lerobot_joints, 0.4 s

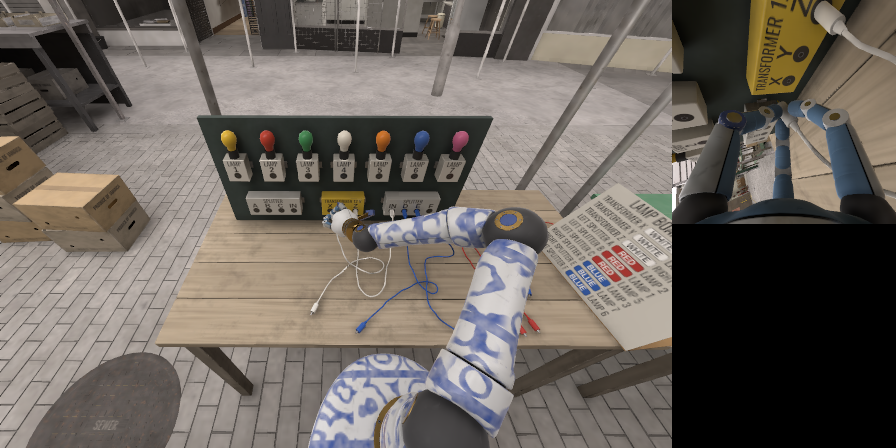R joints 37 65 62 114 16 -37 133, 675 160 144, 82 35 -46, -54 17 -83, 11, tips 0 -11 145, 14 6 146, -14 6 146. Torso joints 568. Base. Head 0 46. Camera 21 151 774, 70 0 -72, 0 -100 0
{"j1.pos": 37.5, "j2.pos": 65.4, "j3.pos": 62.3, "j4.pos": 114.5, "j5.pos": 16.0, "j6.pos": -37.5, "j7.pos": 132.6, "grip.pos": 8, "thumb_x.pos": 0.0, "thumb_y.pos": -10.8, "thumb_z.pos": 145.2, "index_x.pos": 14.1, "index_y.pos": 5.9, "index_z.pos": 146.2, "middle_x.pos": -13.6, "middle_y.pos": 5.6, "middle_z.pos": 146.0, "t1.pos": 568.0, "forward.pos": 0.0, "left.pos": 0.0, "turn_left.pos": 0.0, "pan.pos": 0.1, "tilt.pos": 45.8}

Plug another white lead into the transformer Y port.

{"j1.pos": 33.8, "j2.pos": 65.2, "j3.pos": 56.9, "j4.pos": 113.3, "j5.pos": 22.0, "j6.pos": -44.7, "j7.pos": 139.4, "grip.pos": 0, "thumb_x.pos": 0.0, "thumb_y.pos": -10.8, "thumb_z.pos": 145.2, "index_x.pos": 7.3, "index_y.pos": 5.1, "index_z.pos": 143.2, "middle_x.pos": -6.9, "middle_y.pos": 4.9, "middle_z.pos": 143.5, "t1.pos": 567.8, "forward.pos": 0.0, "left.pos": 0.0, "turn_left.pos": 0.0, "pan.pos": 0.1, "tilt.pos": 45.8}
